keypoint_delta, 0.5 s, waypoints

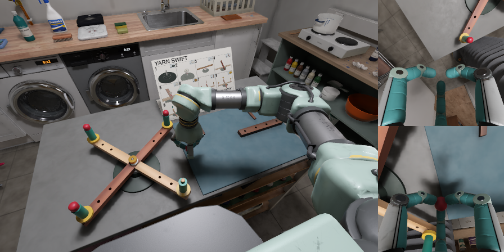R -1 557 395, 0 100 0, 93 0 -37, 19, tips 0 -17 132, 15 8 132, -15 8 132. L -425 341 137, 0 100 0, 92 0 38, 22, tips 0 19 133, 17 -10 133, -16 -9 133. Base. Head -21 47. Camera 636, 0 73 68, 100 0 0

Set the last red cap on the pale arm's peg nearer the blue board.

R486423388514501492487500504t500503498i494497497m505497497 L500500500504500502496500498t500501500i500500500m500499500 B500500500
